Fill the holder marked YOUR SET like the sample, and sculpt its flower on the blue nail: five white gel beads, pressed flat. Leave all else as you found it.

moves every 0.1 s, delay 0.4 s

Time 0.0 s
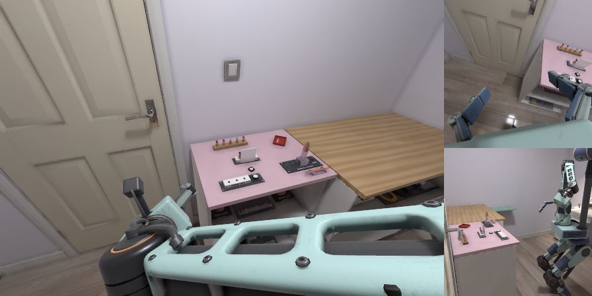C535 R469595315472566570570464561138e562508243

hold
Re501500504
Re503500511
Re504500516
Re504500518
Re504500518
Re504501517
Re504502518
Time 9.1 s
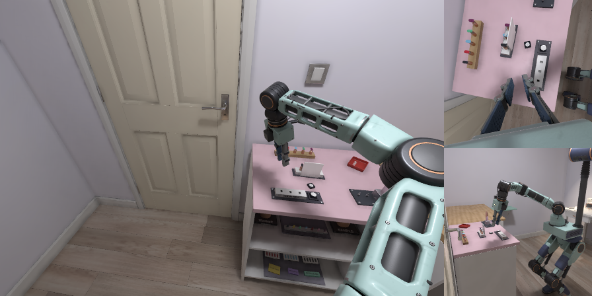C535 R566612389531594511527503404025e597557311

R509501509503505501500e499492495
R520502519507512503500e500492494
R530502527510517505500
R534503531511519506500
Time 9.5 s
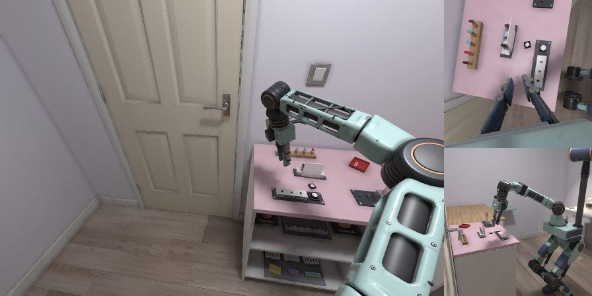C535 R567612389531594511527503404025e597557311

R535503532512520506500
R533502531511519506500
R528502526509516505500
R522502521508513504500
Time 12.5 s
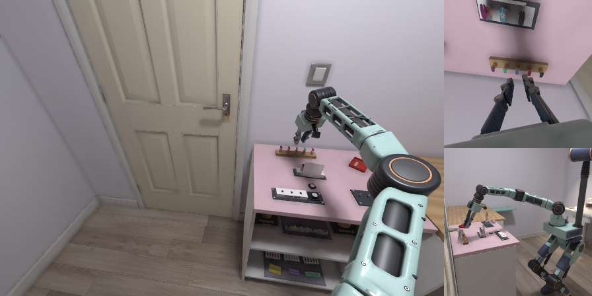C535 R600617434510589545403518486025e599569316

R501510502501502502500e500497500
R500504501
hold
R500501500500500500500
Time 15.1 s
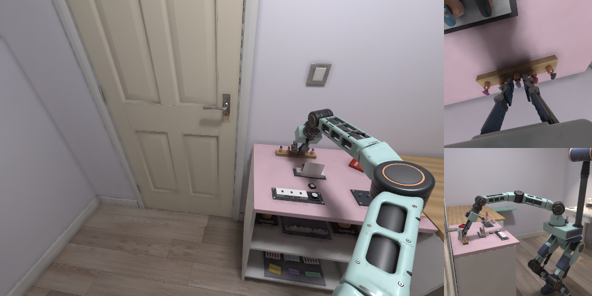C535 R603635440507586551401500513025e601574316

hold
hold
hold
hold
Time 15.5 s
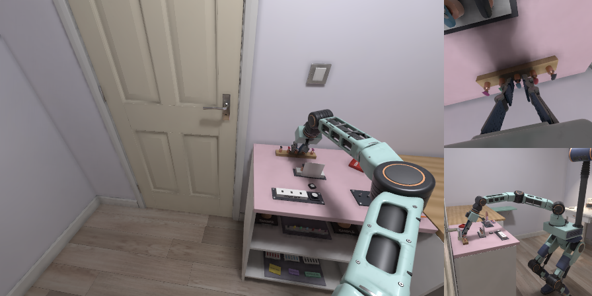C535 R603635440507586551401500513020e601574316

R500486500
R500471499
R497459494
R494459486
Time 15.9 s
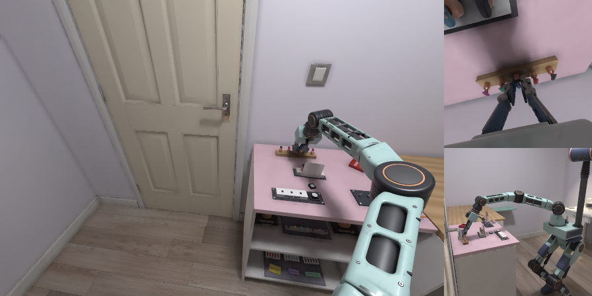C535 R603635440507586551401500513014e601574316

R489471471
R484487458
R481497452
R480500451499500501500
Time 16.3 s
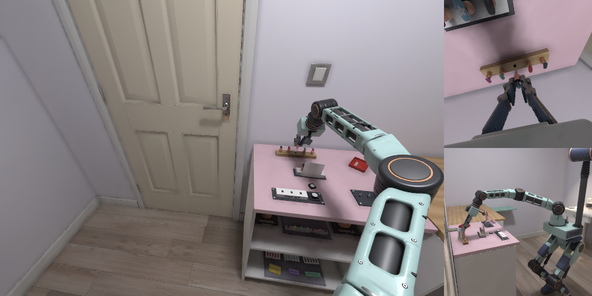C535 R602625438507586551401500513014e600569315

R480501450e513481460
R480501450e510482461
R480501451e506482462
R480501451e503481463
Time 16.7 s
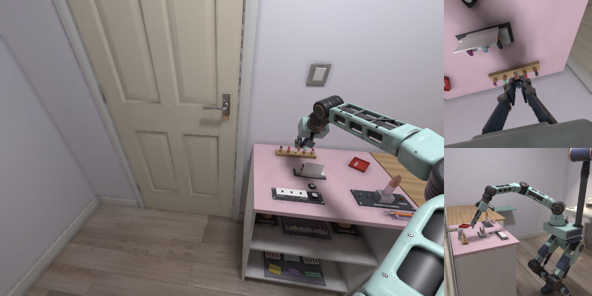C535 R595617419507585552401500513014e607557299

R480500451e501483463
R480501452e499484463
R482508455e498488468
R484516460e499492474
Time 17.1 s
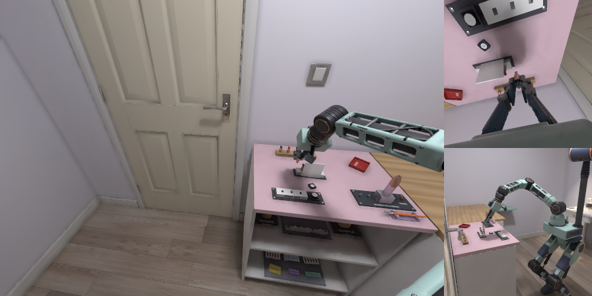C535 R587617400507585552401500514014e611548281

R489524474e501499488
R494528488e503504501
R498524497e503505506
R500515499e502504505
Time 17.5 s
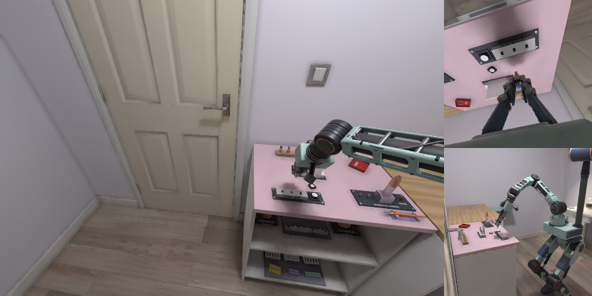C535 R579619379507585552401500514014e611540265

Re501503503
R500502500500501500500
hold
hold
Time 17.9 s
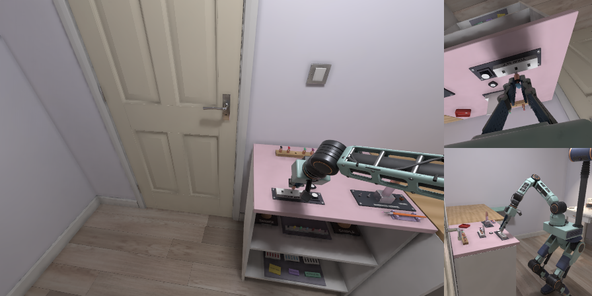C535 R576630372507586551401500513014e611541263

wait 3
R499502500
R498504499
R498505499
R500505500
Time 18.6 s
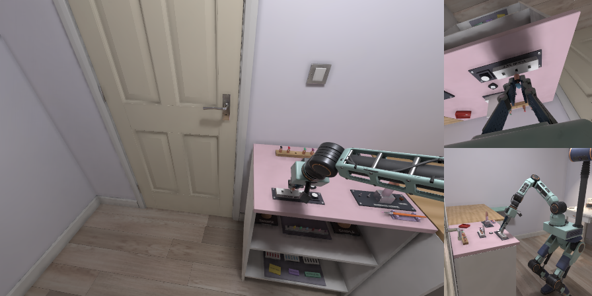C535 R576631372507586551401500514014e612541264

hold
hold
R500500500
hold
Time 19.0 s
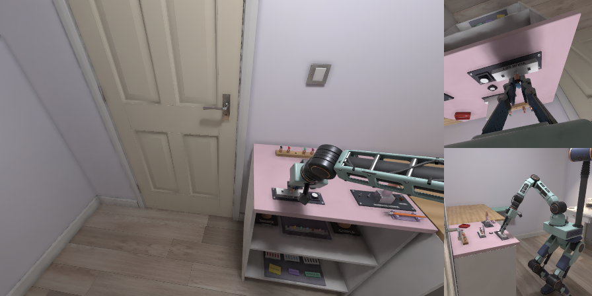C535 R576633371507586551401500514014e612541265

hold
R500504500
R500507500
R500506500
R500502500500499499511
hold
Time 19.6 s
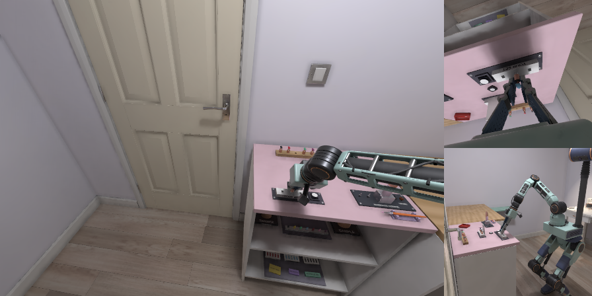C535 R576634371507586551401500514014e612542265

R500500500500500500500
hold
R500498500
R500487500
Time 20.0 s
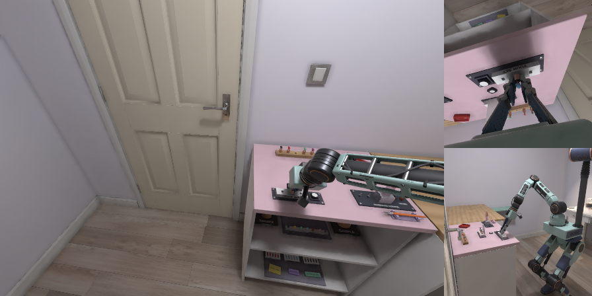C535 R576635371507586551401500514014e612542266

R500473500
R501461502e495492487
R505458506e497495490
R514468519e501502503
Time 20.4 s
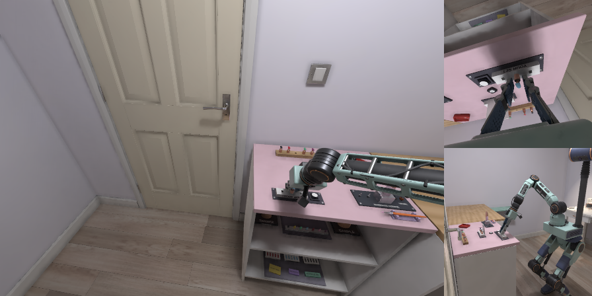C535 R576635371507586551401500514025e612542266

R523482533e505509517
R528494540e507514525
R530499540501500500500e507517527
R530500540e505518527
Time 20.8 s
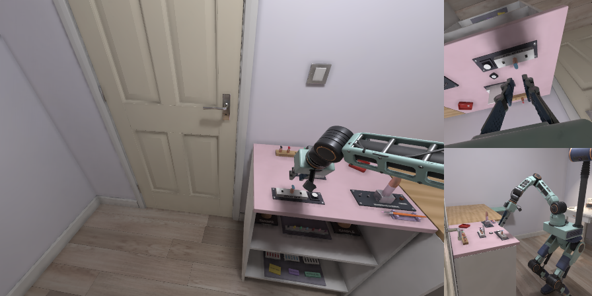C535 R577620373507586551401500514025e610538261

R530501541e503518529
R530501541e502519531
R530501541
R530501541
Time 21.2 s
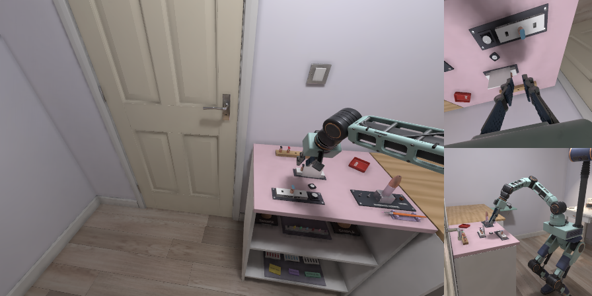C535 R589615390507586551401500514025e613544271

R530501541
R531500542502500499500
R530501541
R529503539
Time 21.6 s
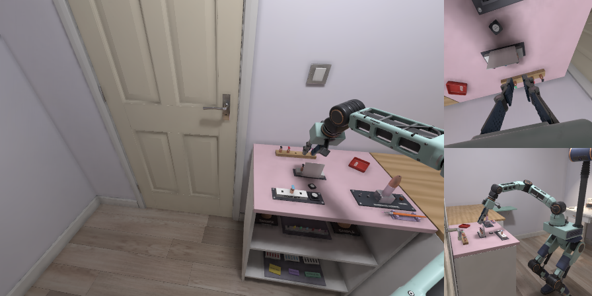C535 R602615408506586551401499513025e613553284

R527507536
R520515527
R512520517
R506518509
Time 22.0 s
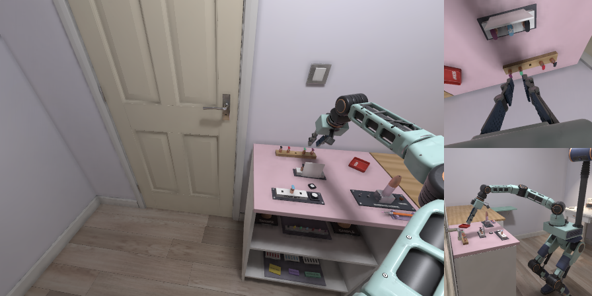C535 R615615426506585552401499513025e609562301

R503512503
R501506501
hold
hold
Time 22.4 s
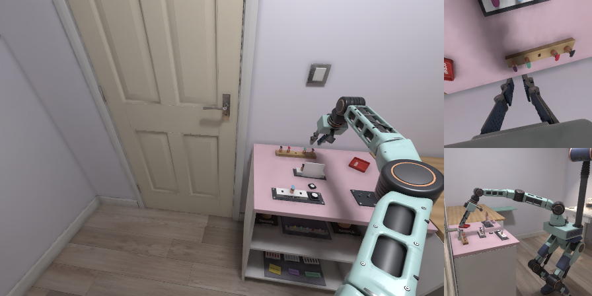C535 R623622436506585552401499513025e602572314

hold
R500500500
hold
hold
R500509500
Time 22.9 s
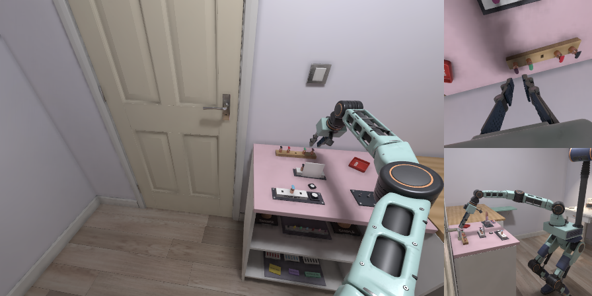C535 R623624437507585552401500513025e602573314

R499518500
R500522500
R500520500
R500516500
R500511500e500499498
R500505499
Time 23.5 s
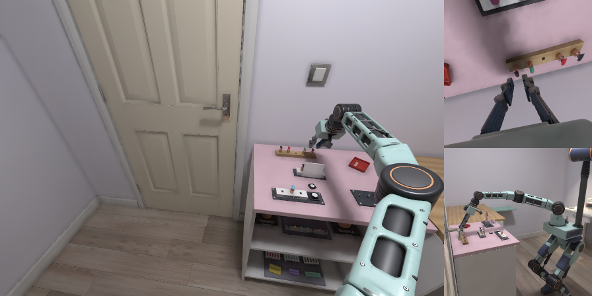C535 R623628437507585552401500513025e603575314

hold
hold
R500500500500500500482
hold
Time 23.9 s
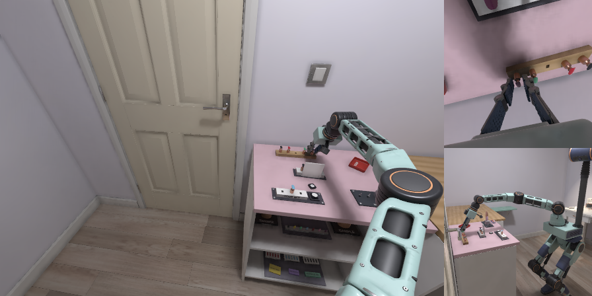C535 R623635437507585553401500513025e604577313

hold
hold
hold
hold
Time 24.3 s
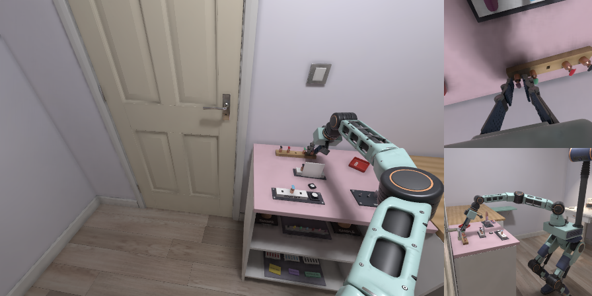C535 R623635437507585553401500513022e604576313

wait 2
R500487501
R500473500
R497461497
R494458494
